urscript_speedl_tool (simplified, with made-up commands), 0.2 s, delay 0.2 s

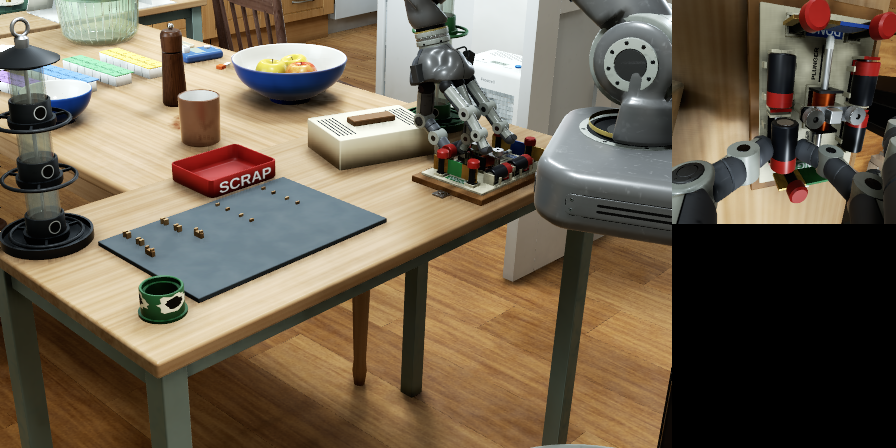R 213 583 1618, 22 95 -22, 67 -31 -68, 18, tips 0 -22 175, 30 103 173, 0 19 177, -30 95 176. Base. Camera 1403, 0 42 91, 100 -1 0

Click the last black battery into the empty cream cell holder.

speedl(in_tool([-0.001, -0.001, 0.003, 0.00, 0.00, 0.00]), a=5)
rq_move(250)
set_thumb([0.000, 0.000, 0.000])
set_index([0.000, 0.000, 0.000])
set_middle([0.000, 0.000, 0.000])
set_ring([0.000, 0.000, 0.000])
set_base([0.000, 0.000, 0.00])
